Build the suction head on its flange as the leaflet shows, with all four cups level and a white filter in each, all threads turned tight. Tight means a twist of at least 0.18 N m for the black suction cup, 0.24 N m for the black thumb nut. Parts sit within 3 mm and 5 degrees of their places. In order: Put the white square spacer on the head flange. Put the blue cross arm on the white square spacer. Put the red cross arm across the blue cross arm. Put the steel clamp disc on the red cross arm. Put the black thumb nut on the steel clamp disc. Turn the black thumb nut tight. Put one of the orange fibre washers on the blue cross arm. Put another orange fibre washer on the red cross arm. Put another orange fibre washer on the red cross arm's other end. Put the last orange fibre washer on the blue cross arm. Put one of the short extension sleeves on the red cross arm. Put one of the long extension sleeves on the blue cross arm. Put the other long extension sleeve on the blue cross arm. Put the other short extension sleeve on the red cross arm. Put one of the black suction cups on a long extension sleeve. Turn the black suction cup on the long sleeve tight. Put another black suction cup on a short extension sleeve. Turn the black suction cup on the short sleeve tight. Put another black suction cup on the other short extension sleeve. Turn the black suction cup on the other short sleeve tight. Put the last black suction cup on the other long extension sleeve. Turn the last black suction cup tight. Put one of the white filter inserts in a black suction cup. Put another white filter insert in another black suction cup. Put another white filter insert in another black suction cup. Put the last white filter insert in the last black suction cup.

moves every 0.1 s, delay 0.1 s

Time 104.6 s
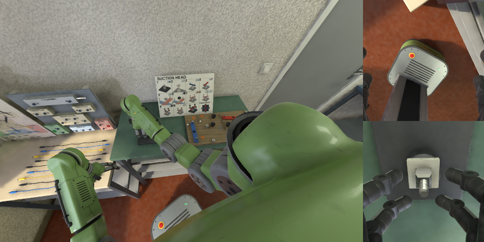C552 R439668360500600500513500401047t518469646i518532646m482524646r482475646e495619308 L405666287500600500544500590126t518574647i518426647m482426647r482574647e448619224 E465552

Rm500502500
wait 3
R501499499
R502499499
hold
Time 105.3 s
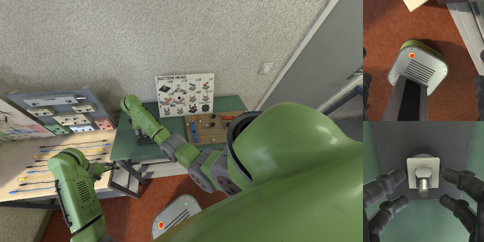C552 R439668360500600500513500401040t518472646i518528646m482528646r482473646e495619308 L405666287500600500544500590126t518574647i518426647m482426647r482574647e448619224 E465552

hold
R501499499
hold
R501498499
R502491499
R504482499500502500500
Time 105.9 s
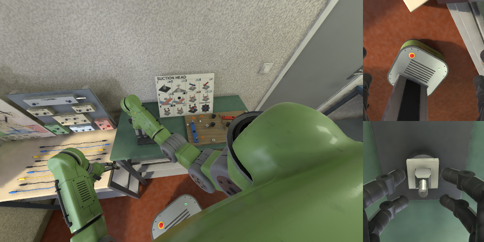C552 R440668360500600500513500401040t518472646i518528646m482528646r482473646e495619308 L405666287500600500544500590126t518574647i518426647m482426647r482574647e448619224 E465552

R513477500500507500500
R524478501500512500500t500502500i500497500m500498500r500502500
R537484502499519500500i500496500m500496500r500503500
R547490503499524499500t500506499i500491498m500491498r500509498
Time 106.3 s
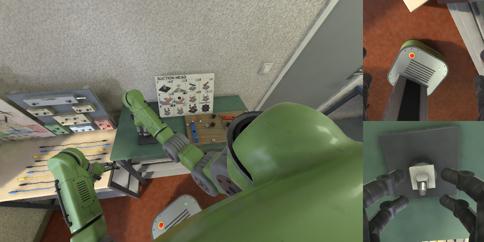C552 R446659360499600500501500400038t518473646i518527646m482527646r482473646e498618307 L405666287500600500544500590126t518574647i518426647m482426647r482574647e448619224 E465552

R553496503499528499500t500501500i500499500m500499500r500501500
R554500503500528499500r500498501
R554502503500528499500i500504501
R554502503499528499500
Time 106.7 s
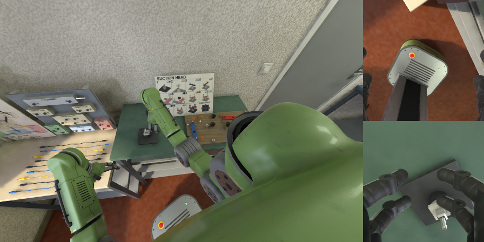C552 R467658362499600500463500407033t518475646i518524646m482525646r482476646e509621304 L405666287500600500544500590126t518574647i518426647m482426647r482574647e447619224 E465552

R554503503499529499500
R553503503499529499500
R553503502499528499500
R554502503500528499500
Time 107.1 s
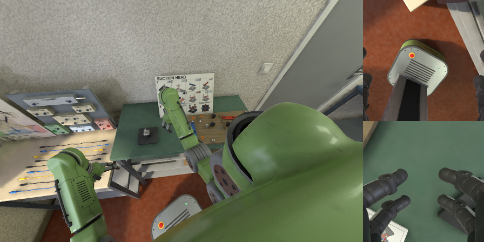C552 R489659363499600500429499430035t518475646i518525646m482525646r482475647e520624299 L405666287500600500544500590126t518574647i518426647m482426647r482574647e447619224 E465552

R554503503500528499500
R553504503499529499500
R551505502499528499500
R548507502500525499500
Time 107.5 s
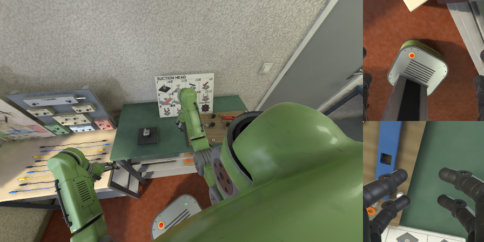C552 R510660365499600499407499463035t518475646i518526646m482525646r482475647e528625296 L405666287500600500544500590126t518574647i518426647m482426647r482574647e447619224 E465552

R537509501500519499500
R523509500500512499500
R511506500500506499500
hold
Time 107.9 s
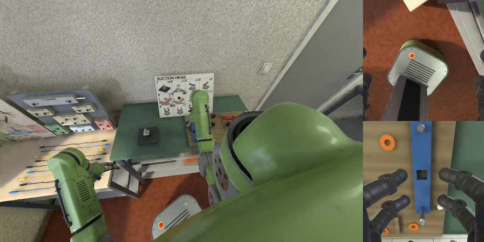C552 R524664366499600499401499487035t518475646i518526646m482525646r482475647e532628294 L405666287500600500544500590126t518574647i518426647m482426647r482574647e447619224 E465552

hold
hold
hold
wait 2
Re500481492
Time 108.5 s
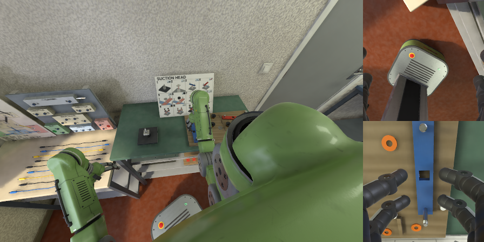C552 R524664366500600499401500487035t518475646i518526646m482525646r482475647e533629294 L405666287500600500544500590126t518574647i518426647m482426647r482574647e447619224 E465552

Re500481492
Re500481492
Re500481492
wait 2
R499506499
R499513499e500507497
R500516499e500506495
R500515499
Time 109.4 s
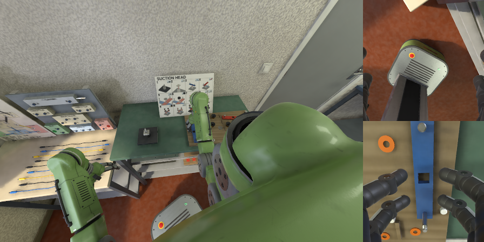C552 R524668366500600499401500487035t518475646i518526646m482525646r482475647e533631294 L405666287500600500544500590126t518574647i518426647m482426647r482574647e447619224 E465552

R500514498
R500513499501500500500
R500510499
R500507499
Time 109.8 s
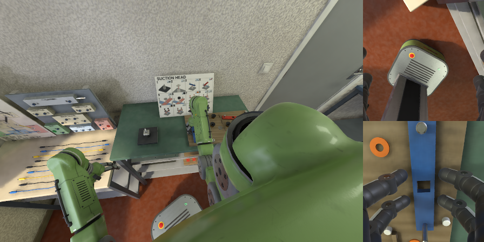C552 R524674366500600500401500487035t518475646i518526646m482525646r482475647e533633293 L405666287500600500544500590126t518574647i518426647m482426647r482574647e447619224 E465552

hold
hold
Rt500502500i500498500m500498500r500503500
Rt500504500i500495500m500496500r500505500
hold
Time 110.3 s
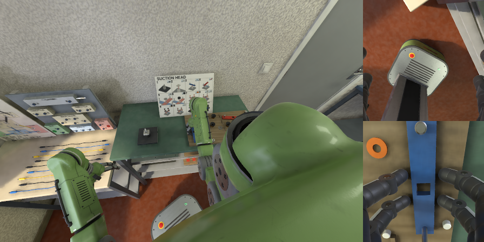C552 R524675366500600500401500487033t518476646i518525646m482524646r482475647e533634293 L405666287500600500544500590126t518574647i518426647m482426647r482574647e447619224 E465552

Rt500504500i500495500m500496500r500505500
Rt500504500i500495500m500496500r500505500
Rt500501500i500495500r500505500
Rt500502499i500495498m500496499r500505498
Rt500508497i500488495m500489496r500512495
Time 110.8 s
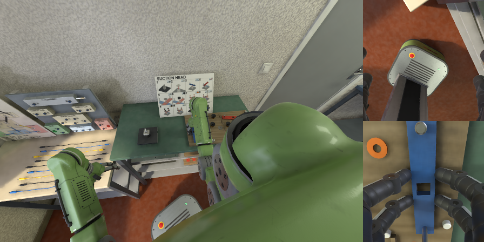C552 R524675366500600500401500487026t518479647i518521647m482521647r482479647e533634293 L405666287500600500544500590126t518574647i518426647m482426647r482574647e447619225 E465552

Rt500513495i500481492m500482493r500519492
Rt500513495i500481493m500481493r500520493
Rr500519493
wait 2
R499491499500499500500
R494481499500496500500
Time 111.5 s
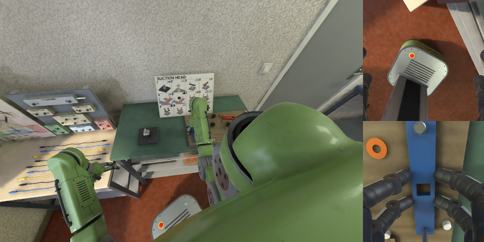C552 R524675366500600500401500487023t518480646i518519646m482519646r482481646e533634292 L405666287500600500544500590126t518574647i518426647m482426647r482574647e447619224 E465552

R481474498500489500500
R466473497500481500500
R455477496500475500500
R449482496500472500500
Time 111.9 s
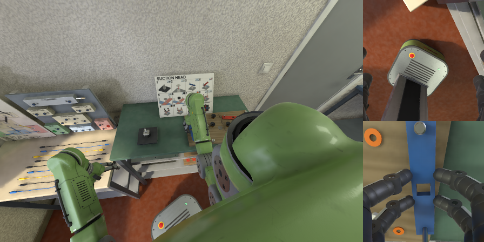C552 R516666365500600500404500472023t518480646i518519646m482519646r482481646e530629294 L405665287500600500544500590126t518574647i518426647m482426647r482574647e447619224 E465552

R446485496500470501500
R445486496500469501500
R446487495500469501500
R446487495500469501500
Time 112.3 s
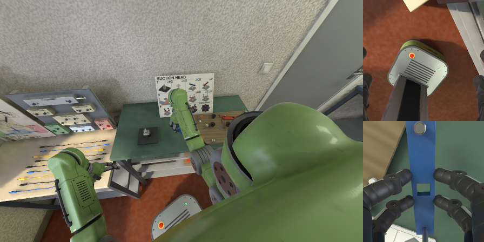C552 R495660364500600500424500435023t518480646i518519646m482519646r482481646e524623297 L405666287500600500544500590126t518574647i518426647m482426647r482574647e447619224 E465552

R446488495500469501500
R445488495500469501500
R445488496500469501500
R446488496501470501500
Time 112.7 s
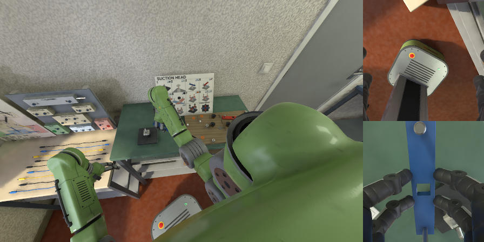C552 R472656362501600499459500409023t518480646i518519646m482519646r482481646e513617302 L405666287500600500544500590126t518574647i518426647m482426647r482574647e447619224 E465552

R448490496501471501500
R451494496500472501500
R464501497500479501500
R478506498501487502500
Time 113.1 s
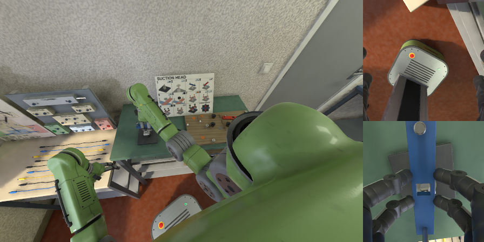C552 R450652361501600499501499400023t518480646i518519646m482519646r482481646e500611307 L405666287500600500544500590126t518574647i518426647m482426647r482574647e448619224 E465552

R491505499501494502500
hold
Re502483499
hold
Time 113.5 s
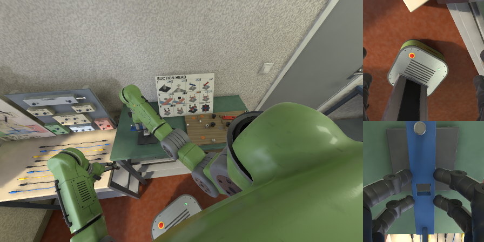C552 R444654360500600500513500401023t518480646i518519646m482519646r482481646e497611308 L405666287500600500544500590126t518574647i518426647m482426647r482574647e448619224 E465552

hold
Re501482499
hold
R502500499
Re502482499
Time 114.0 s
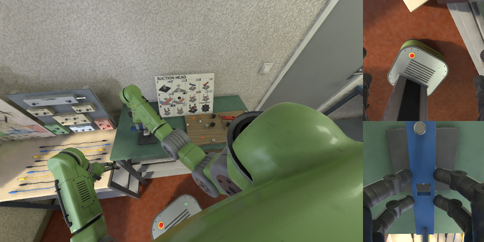C552 R444654360500600500513500401023t518480646i518519646m482519646r482481646e497611308 L405666287500600500544500590126t518574647i518426647m482426647r482574647e448619224 E465552

Re501481499
R501498500
Re501481500
hold
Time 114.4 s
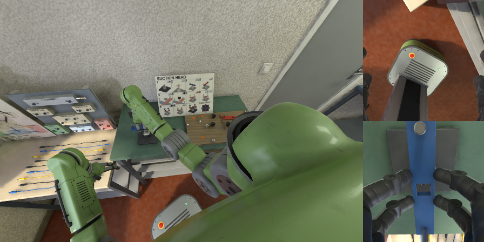C552 R444654360500600500513500401023t518480646i518519646m482519646r482481646e497611308 L405666287500600500544500590126t518574647i518426647m482426647r482574647e448619224 E465552

hold
R500500499500501500500
R500502499
R501505499500501500500
R501508499
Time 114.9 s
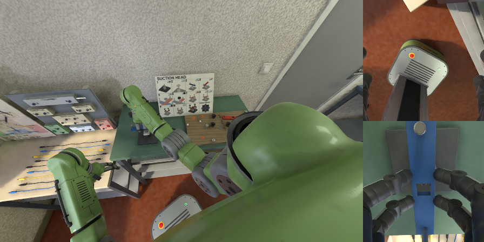C552 R444655360500600500512500401023t518480646i518519646m482519646r482481646e497611308 L405666287500600500544500590126t518574647i518426647m482426647r482574647e448619224 E465552

R501509499
R501509499
R501509499
R501510499
